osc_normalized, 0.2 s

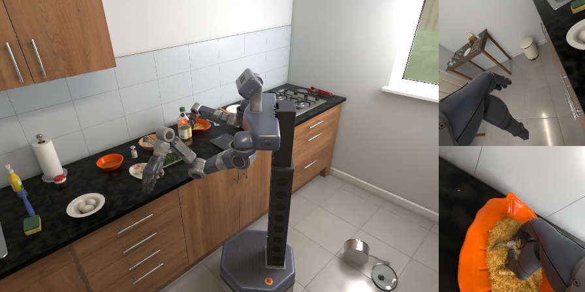R 542 -637 3, 0 0 -100, 55 -83 0, 0, tips 17 35 106, 19 55 108, 6 44 64, -10 42 58, -22 42 52. L 497 313 191, 2 -2 -100, -36 -93 1, 96, tips 15 12 123, 21 -106 124, 4 -106 125, -13 -107 122, -28 -104 102. Base. Camera 14 1318 982, 14 -86 -50, -99 -13 -4

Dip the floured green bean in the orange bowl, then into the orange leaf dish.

[0.032, -0.027, 0.001, 0.000, 0.000, 0.000, 1.00, 0.000, 0.000, 0.000, 0.000, 0.000, 0.000, 0.000, 0.000, 0.000, 0.000, 0.000, 0.000, 0.000, 0.000, 0.000, 0.000, 0.000, 0.000, 0.000, 0.000, 0.000, -1.00, 0.000, 0.000, 0.000, 0.000, 0.000, 0.000, 0.000, 0.000, 0.000, 0.000, 0.000, 0.000, 0.000, 0.000, 0.000, 0.000, 0.000, 0.000]
